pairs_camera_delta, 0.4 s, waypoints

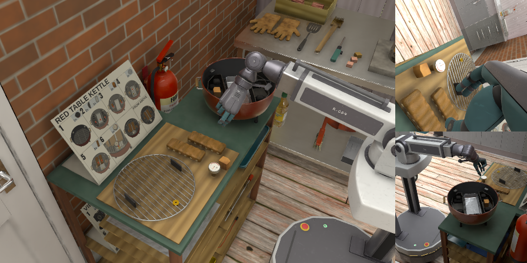R 101 -55 1332, -37 48 80, -36 72 -60, 47, tips 15 17 122, 24 79 123, 7 79 123, -8 31 78, -18 32 71. Base. Camera 1981, 1 -70 -71

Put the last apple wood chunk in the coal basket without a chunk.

position x=+2 y=+42 z=-10 rotation rx=+7.4 ry=-15.0 rz=-20.0 grip=-1 thumb thumb_x=+0 thumb_y=+0 thumb_z=+0 index index_x=+0 index_y=+0 index_z=+0 middle middle_x=+0 middle_y=+0 middle_z=+0 ring ring_x=+0 ring_y=+0 ring_z=-1 little little_x=+0 little_y=+0 little_z=+0
